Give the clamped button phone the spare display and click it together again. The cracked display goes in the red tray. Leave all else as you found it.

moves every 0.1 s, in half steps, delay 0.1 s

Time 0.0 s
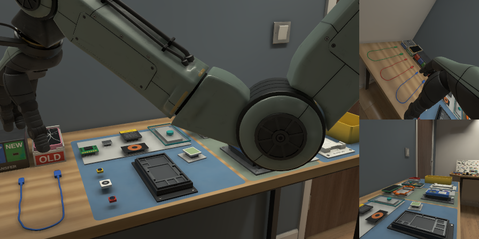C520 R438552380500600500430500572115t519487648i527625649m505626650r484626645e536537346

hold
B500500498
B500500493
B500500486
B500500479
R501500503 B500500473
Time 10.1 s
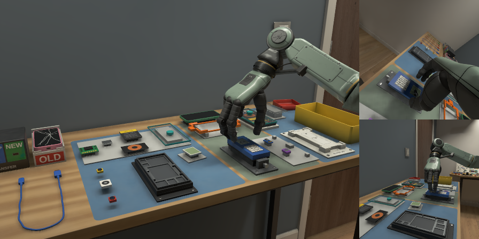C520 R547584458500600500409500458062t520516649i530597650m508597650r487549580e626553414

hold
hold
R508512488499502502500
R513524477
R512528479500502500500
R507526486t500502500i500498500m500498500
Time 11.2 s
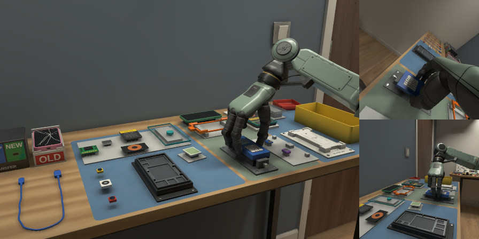C520 R550591454500600500409500459052t520520649i530592650m508592650r487549580e630554408

Rt500507499i500496499m500496499r500500499
Rt502525495i499487497m500488496r500500497
R500498500t503540488i498478495m499479493r500500496
R500494500t504544485i498476494m499478492r500500496
R500488500t504545485i498475494m499476492r500500497
R500482500r500500497
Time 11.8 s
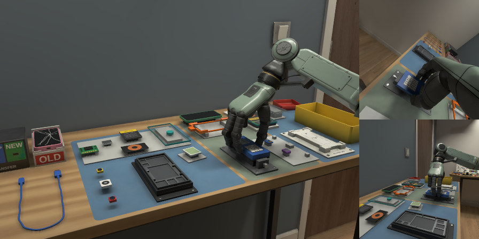C520 R550591454500600500409500459048t520523648i531590650m508591649r487549575e630554408

R500476500r500500497
R501478498t505545484m499477493r500501497
R501478498r500501497
R500480500
R500488500r500501497
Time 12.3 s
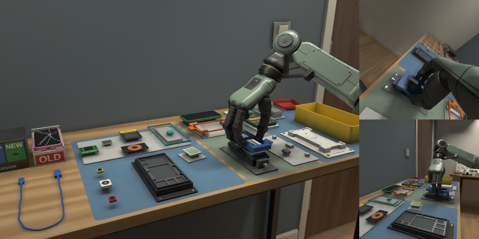C520 R550585454500600500409500459048t520523649i531590650m509590650r487550571e629554410

hold
R500500500
Rr500501499
R498500499
R488500489
R474500477500502500500
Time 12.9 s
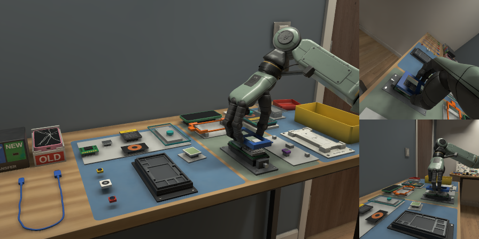C520 R549584453500600500409500459048t520523649i531590650m509590650r486551568e629554410

R458502462
R445502450
R435504443
R433508442501502503500
R450528456
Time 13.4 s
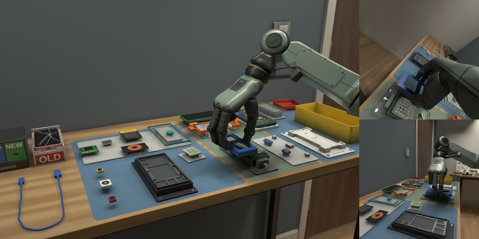C520 R533586440500600500408500460048t520523649i531590650m509590650r486551568e625554408

R472550474
R489554488
R497548498
R499532502
R502518501t504535490i498481496m499482495
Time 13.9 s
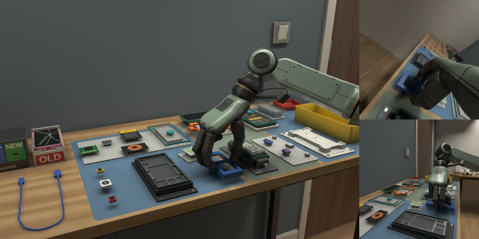C520 R529597436500600500408500461048t520523649i531590650m509590650r486551568e626554407

Rt501512498i499494499m500494499
R500500500t500499500i500501500m500501500
R500498500
Ri500501500
Rt500501500m500501500
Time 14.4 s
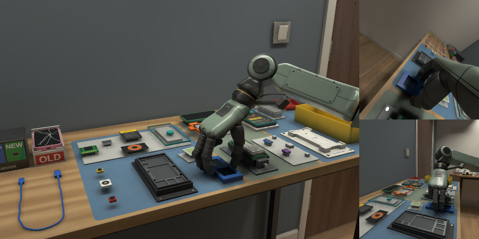C520 R529598436499600500408499461053t520520649i531592650m509592650r486551568e627554407

Rt500498500i500503500m500503500
Rt500493500i500507500m500507500r500499503
Rt500492500i500508500m500507500r500498507
Rt500496500i500504500m500503500r500497508
R500488500r500499507
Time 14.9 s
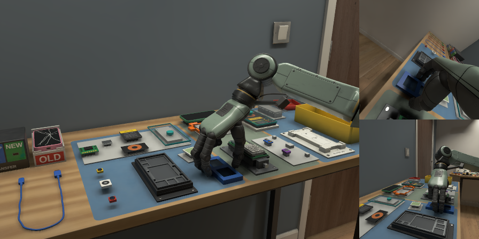C520 R529598436499600500408499461067t520513649i531600650m509599650r487549574e627554407

R500472500t500502500i500498500m500498500r500500505
R500452500r500500503
R500442500
R500450500
R500464500
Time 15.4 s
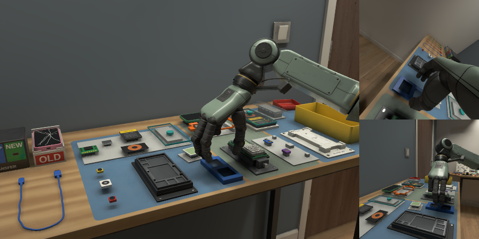C520 R529586436499600500408499461063t520515649i531598650m509597650r487548579e625554408

R500482500r500500501
hold
R500500500
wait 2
Rt500498500i499503501m499496498
Rt500490501i496512502m498477488
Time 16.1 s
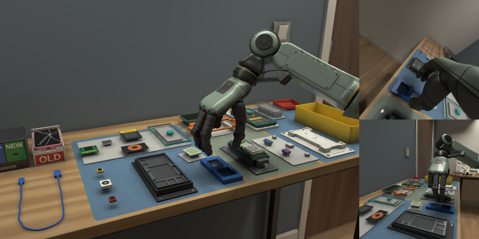C520 R529584436499600500408499461064t520515649i531599650m508596649r487548580e624554408

Rt500480500i494521500m498460465
Rt500476499i491519498m500464454
Rt500482498i493514497m501481457
Ri495507498m501494480
Rm501498492
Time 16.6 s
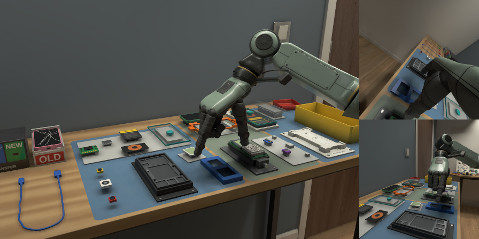C520 R529584436499600500408499461082t520487647i520625648m508552594r487548580e624554408

Rm500501495
Rt500501500i500498500m500501496
R503500502498500499500t500505501i500496501
R505500503t500508501i500494501
R507500507498500499500t500510501i500494500
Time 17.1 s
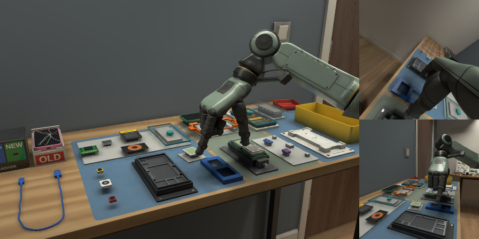C520 R530584437500600499408500461071t520494649i520614651m508552590r487548580e624554409

R510500510497500498500t500510500i500494499
R514500512497500498500t500510500
R516500516495500497500t500510500i500499498
R519500518494500498500t500509499i500497499
R521498519494498498500t500510494i500493500
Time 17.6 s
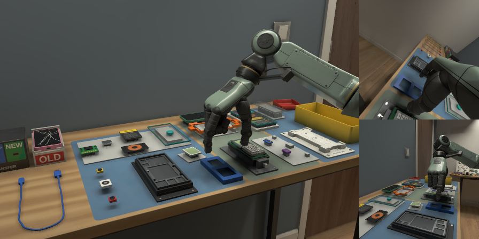C520 R534584440502600495408499461053t520508649i520608650m508552590r487548580e624554410

R524500521493498495500t501511486i500490495
R525500524492500494500t502510483i500490489
R526500525492500494500t501504490i501491485
R527500524491500496500t501504493i502493487
R526500523492500497500t500505496i499501505m500500499r500500499
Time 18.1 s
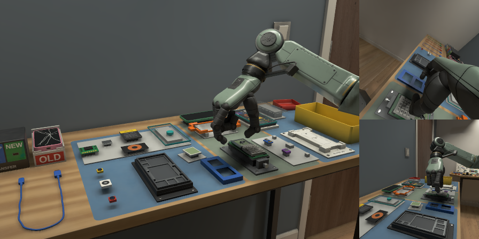C520 R541584446505599487408500460031t522522631i521591634m508552590r487548580e623553413

R524502521495500497500t500501498i499503504m500500499r500500499
R522506520498498496500i501498496m501500500r500500499
R519506518497498498500t499500502i501495494m500500499
R519506515498500499500t500504501i501494497m500500496r500500497
R515506513t501507499i501493499r500500496
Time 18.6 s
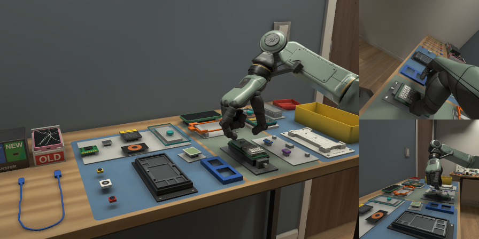C520 R547585451507598484409500459027t521525630i521589635m508553588r487548578e624553415

R513506509m500500496
R510504507t500503499i500497499m500500496r500500497
R505504506t500499500i500500497m500500505r500500504
R504502505t500495500i500504497r500500505
Rt500494500i500506498
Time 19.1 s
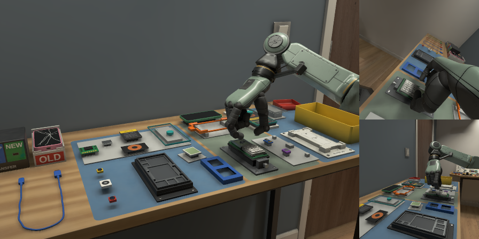C520 R550587453507598484409500460021t522528629i522585631m508552588r487548578e624553415

R502500501
hold
hold
hold
R503506492
R506514485
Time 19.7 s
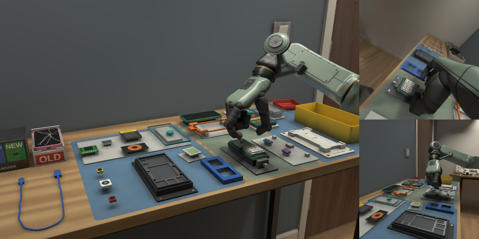C520 R550587453507598484409500460028t522524629i522589631m508553590r487548580e625553415

R510522478500498500500
R511528476
R509526484
R506520492t500502500i500498500
R501510498t500505500i500495500
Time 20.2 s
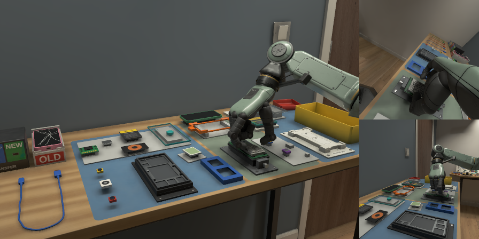C520 R552593448507598484409500459028t522524629i522589631m508553590r487548580e628554410

R500504500i500495500
Rt500504500i500495500
Ri501495500
R500500500t500502500i501495500
Rt500500499i500498499m500500499
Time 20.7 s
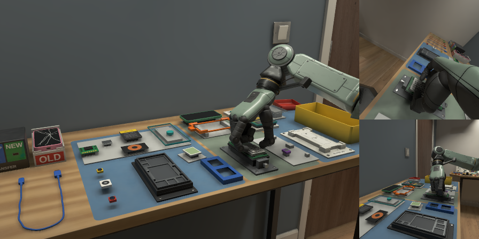C520 R552594448507598484409500459020t522529629i523583631m508553590r487548580e628554410

Rt500503498i500495497m500500496r500500497
Rt501506498i501493497r500500496
Rt501506498m500500496
R500492500t501508497i502491497m500500496r500500497
R500488500i501491497m500500496r500500497
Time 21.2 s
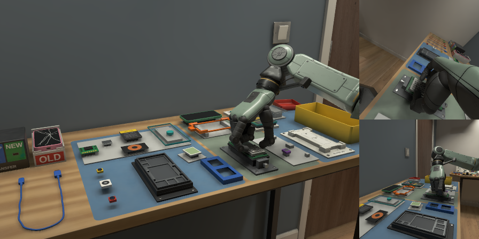C520 R552594448507598484409500459020t523529629i523583631m508553584r487549575e628554410

R502488497t500507498m500500496r500500497
R503492492500502500500m500500496r500501497
R505500489m500500496r500501497
R506506487
R504510491m500501497r500501497
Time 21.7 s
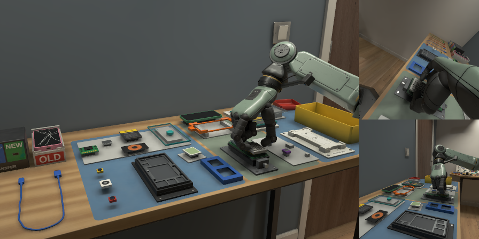C520 R553593446507598484409500460020t523528629i523582631m508553578r487550571e630554409

R501510496t500506498i501494498
Rt500502499i500498499m500500501r500500501
Rt500499500i500501500
R500498500
Rt500498500i500501500
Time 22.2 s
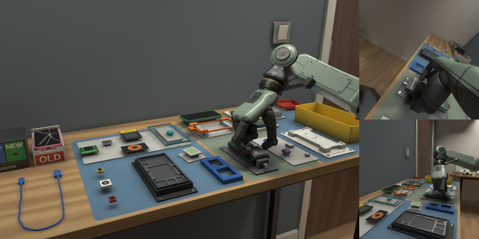C520 R553594446507598484409500459021t523528629i523583631m508553578r487550571e630554408

Rt500497500i500504500m500499504r500499503
Rt499496500i499506500m500500507r500499506
Rm500500507r500499506
Rm500500506r500500505
Rm500500504r500500503
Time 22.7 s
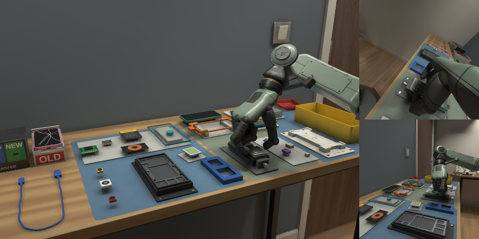C520 R553594446507598484409500460028t522523629i522589631m508552587r487549578e630554408

R500494500m500500503r500500502
R501486503
R495480514m500500501
R487478525
R479482544
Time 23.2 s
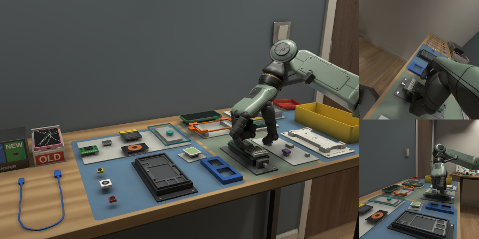C520 R552590448507598484409500459028t522523629i522589631m508552589r487549579e628554411

R474488562
R472492566
R475492558
R483494539
R490496525
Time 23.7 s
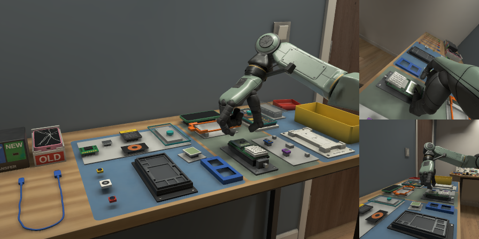C520 R546587464508598483409500459028t522523629i522589631m508552589r487549579e619550424

R495496511
hold
R500500500
hold
hold
R503506492
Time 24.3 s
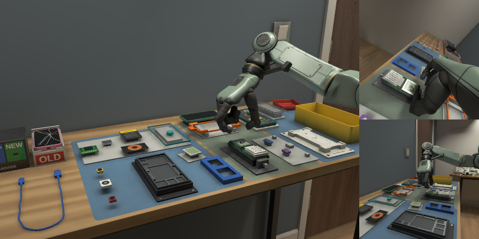C520 R545587465507598484409500460028t522523629i522589631m508552589r487549579e618550425

R506514485500498500500
R509524480
R510528478500498500500
R507524483
R503518492t500502499i500499499
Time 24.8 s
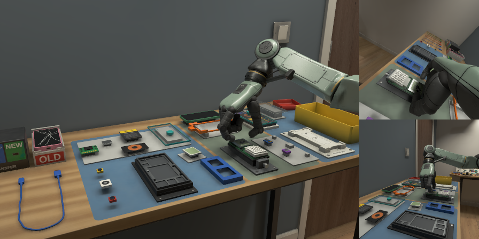C520 R547593460508598484409500458028t522523629i522589631m508552589r487549579e621551421

R501510498t501506500i501496500
R500506500i501495500
Rt500504500i500495500
Rt500502500i500495500
Ri501495500
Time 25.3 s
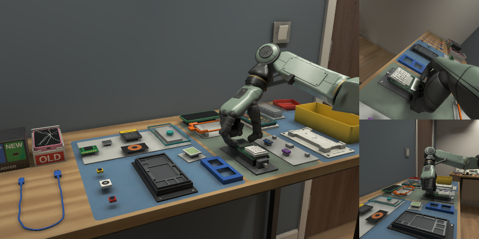C520 R547595460508598484409500458020t522529629i523583631m508552589r487549579e621552420

Rt500498499i500499499
Rt500502498i500497498m500500498r500500498
Rt501505498i501495498m500500496r500500496
Rt500506498i501494498
R500494500t500507498i501491497m500500496r500500497
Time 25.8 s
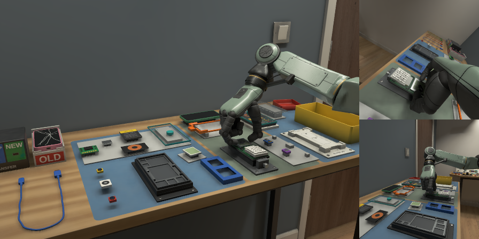C520 R547594460508598484409500458020t523529629i523583630m508552586r487549576e621552420

R500490500m500500496r500500497
R500486500m500500496r500500497
R499482502m500500496r500501497
R495480514m500500496r500501497
R488480531
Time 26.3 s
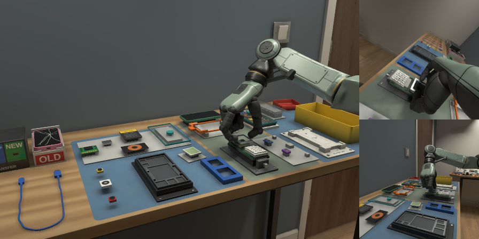C520 R546590462507599484409500458020t523529629i523582630m508553579r487550571e620551422

R479488556m500501497r500501497
R472498573500502500500
R467504579
R469510573m500501499r500501499
R482530548
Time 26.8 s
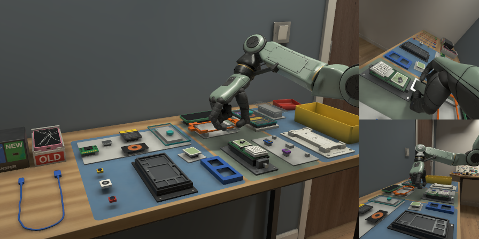C520 R539590480508598483409500459020t523529629i523582630m508554576r487551568e611544437

R495552518
R501556503
R501546498
R501530498
R500516500t500506498i501494498
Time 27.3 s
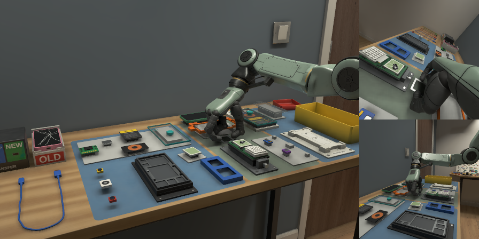C520 R538602482507598484409500459021t523529629i523582630m508554576r487551568e610543439

Rt500502499i500498499
R498498499t500499500i500501500
hold
Rt500498500i500501500
Rt500497500i500504500m500499504r500499504
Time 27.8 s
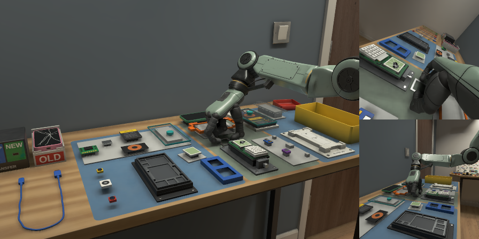C520 R538603482507598484409500459022t523528629i523583630m508554576r487551568e610543439

Rt499496500i499506500m500500507r500499506
Rm500500507r500499506
Rm500500507r500499506
R500498500t500501500i500499500m500498507r500498506
R500492500t500504499i500496499m500499504r500499504
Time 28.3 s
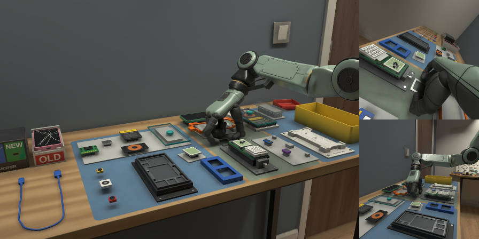C520 R538603482507598484409500459028t522524629i522589630m508553587r487549577e610543439

R502484501t500502500i500499500m500499503r500499503
R503468499i500499500m500500501r500500501
R503452495
R509444477
R517448454
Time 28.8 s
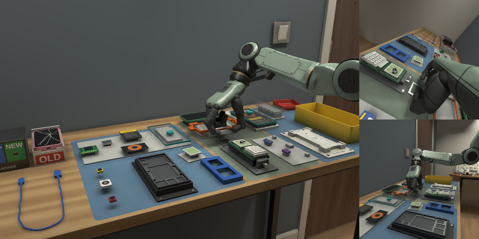C520 R539591479507599485409500459024t522526629i522587630m508552589r487548580e611544437

R524466437
R528484432
R523494445497502501500
R515498464
R507500483
